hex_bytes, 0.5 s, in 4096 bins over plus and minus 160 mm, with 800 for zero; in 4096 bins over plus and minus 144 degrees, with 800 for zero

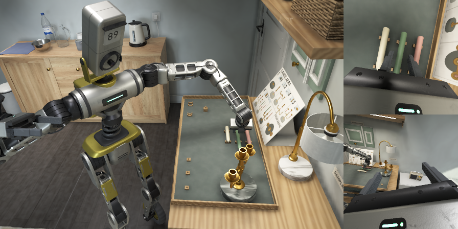R -401 462 619, 100 7 -7, -4 -36 -93, 110. L 315 919 1106, 5 87 50, 99 -1 -10, 38. Base. Camera 983, -3 58 81, 100 6 0

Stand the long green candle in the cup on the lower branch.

8008008008008008000008027F89EE800800800A6D800800800
